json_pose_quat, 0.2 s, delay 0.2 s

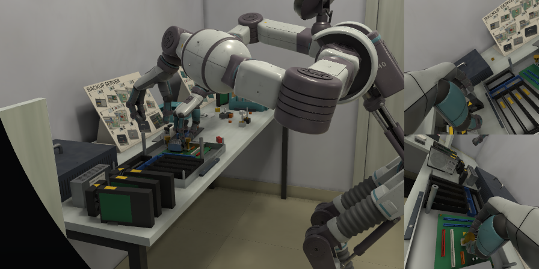R 631 146 853, 3 5 -100, 50 86 6, 8, tips 16 37 153, 24 76 156, 9 55 88. L 591 459 1016, 1 0 -100, -100 1 -1, 63, tips 22 -17 153, 30 -99 154, 6 -100 154. Base. Camera -33 1528 1325, 38 -88 -29, -92 -39 -4
{"right": {"position": [0.631, 0.146, 0.853], "rotation": [0.010, 0.261, 0.965, 0.026], "gripper": 0.008, "thumb": [0.016, 0.037, 0.153], "index": [0.024, 0.076, 0.156], "middle": [0.009, 0.055, 0.088]}, "left": {"position": [0.591, 0.459, 1.016], "rotation": [0.002, -0.705, 0.710, -0.002], "gripper": 0.063, "thumb": [0.022, -0.017, 0.153], "index": [0.030, -0.099, 0.154], "middle": [0.006, -0.100, 0.154]}, "base": [0.000, 0.000, 0.000]}

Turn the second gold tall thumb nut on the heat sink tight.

{"right": {"position": [0.629, 0.146, 0.853], "rotation": [0.009, 0.262, 0.965, 0.026], "gripper": 0.016, "thumb": [0.022, 0.031, 0.153], "index": [0.024, 0.081, 0.156], "middle": [0.009, 0.055, 0.087]}, "left": {"thumb": [0.021, -0.017, 0.153], "index": [0.031, -0.099, 0.154]}}
